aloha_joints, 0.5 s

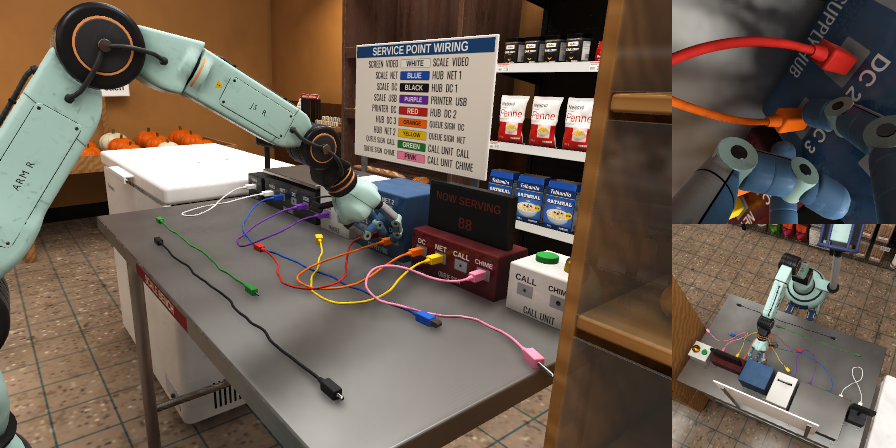R joints 4 13 94 4 20 -4, 664 -37 852, 64 -3 -77, 77 -3 64, 31, tips 0 29 102, 18 12 148, -19 10 146. Torso joints 30. Base. Camera 31 -738 1153, 57 77 -28, 81 -59 1
[0.065, 0.221, 1.637, 0.072, 0.345, -0.078, 0.22, 0.000, 0.029, 0.102, 0.018, 0.012, 0.148, -0.019, 0.010, 0.146, 0.030, 0.000, 0.000, 0.000]

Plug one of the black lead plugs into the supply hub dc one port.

[0.073, 0.014, 1.870, -0.423, 0.384, 0.621, 0.22, 0.000, 0.028, 0.103, 0.018, 0.011, 0.147, -0.018, 0.010, 0.145, 0.030, 0.000, 0.000, 0.000]
